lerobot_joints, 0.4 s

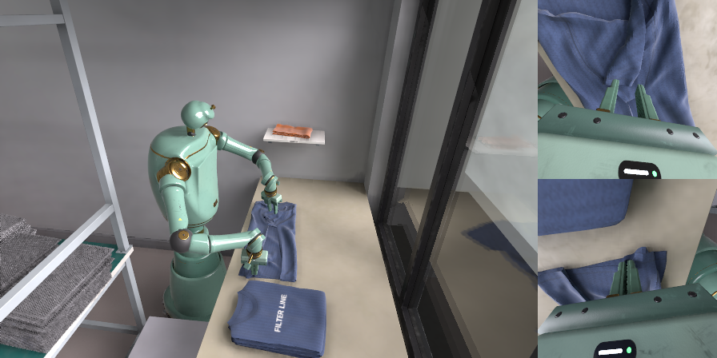R joints 45 56 -57 95 99 -94 -35, 433 -329 836, -4 12 -99, -100 -9 3, 3. L joints 66 24 -80 99 97 -121 -7, 445 107 882, 8 15 -99, 87 -49 -1, 30. Torso joints 362. Base. Camera 676 -1376 1877, -15 87 -47, 98 17 1
{"right_j1.pos": 45.0, "right_j2.pos": 56.4, "right_j3.pos": -57.4, "right_j4.pos": 95.4, "right_j5.pos": 98.7, "right_j6.pos": -94.2, "right_j7.pos": -34.6, "right_grip.pos": 3, "left_j1.pos": 65.5, "left_j2.pos": 24.0, "left_j3.pos": -80.2, "left_j4.pos": 98.6, "left_j5.pos": 96.8, "left_j6.pos": -120.7, "left_j7.pos": -6.8, "left_grip.pos": 27, "t1.pos": 362.4, "forward.pos": 0.0, "left.pos": 0.0, "turn_left.pos": 0.0}

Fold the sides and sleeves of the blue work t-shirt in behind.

{"right_j1.pos": 43.6, "right_j2.pos": 60.7, "right_j3.pos": -56.4, "right_j4.pos": 101.5, "right_j5.pos": 99.1, "right_j6.pos": -92.4, "right_j7.pos": -32.5, "right_grip.pos": 4, "left_j1.pos": 65.5, "left_j2.pos": 24.0, "left_j3.pos": -80.2, "left_j4.pos": 98.7, "left_j5.pos": 96.8, "left_j6.pos": -120.7, "left_j7.pos": -6.8, "left_grip.pos": 27, "t1.pos": 362.4, "forward.pos": 0.1, "left.pos": -0.2, "turn_left.pos": 0.0}
